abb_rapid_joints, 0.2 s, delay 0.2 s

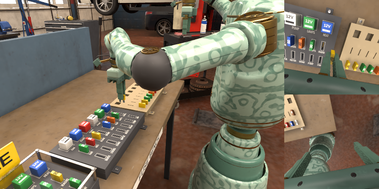R joints 142 61 -101 132 -98 119 -150, 331 -241 300, 0 0 -100, 0 -100 0, 110. L joints 85 51 -77 105 120 -115 91, 487 252 107, 0 0 -100, 0 -100 0, 8. Torso joints 289. Base. Camera 172 838 427, 33 -84 -43, -93 -36 -1
T_ROB_R: MoveAbsJ [141.5,61.3,-101.1,131.8,-97.7,118.6,-149.7], vmax, fine, tool0;
T_ROB_R: g_MoveTo 110.0;
T_ROB_L: MoveAbsJ [85.2,51.0,-77.4,105.4,120.1,-114.8,91.2], vmax, fine, tool0;
T_ROB_L: g_MoveTo 7.7;
Set_torso [289.0];
Set_base [0.0,0.0,0.0];

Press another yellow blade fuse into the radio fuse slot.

T_ROB_L: MoveAbsJ [80.5,54.3,-76.2,104.2,115.1,-111.1,84.5], vmax, fine, tool0;
T_ROB_L: g_MoveTo 0.0;
